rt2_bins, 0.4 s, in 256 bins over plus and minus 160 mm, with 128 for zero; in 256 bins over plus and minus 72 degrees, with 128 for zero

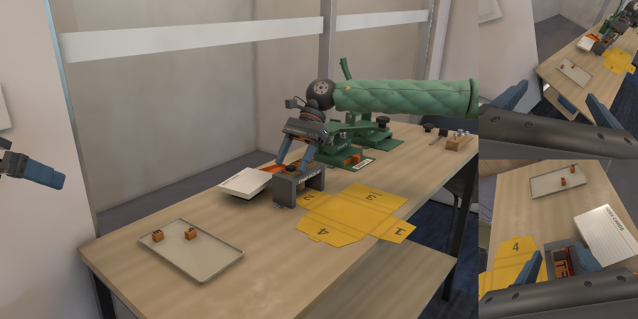R 805 -221 111, -17 62 -76, 97 26 0, 64. L 615 364 300, 59 -50 -63, -67 -74 -4, 110. Camera 99 313 478, 82 -44 -37, -49 -87 -4

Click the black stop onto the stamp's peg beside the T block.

0 133 108 167 128 128 128 107 128 128 128 128 128 128 0
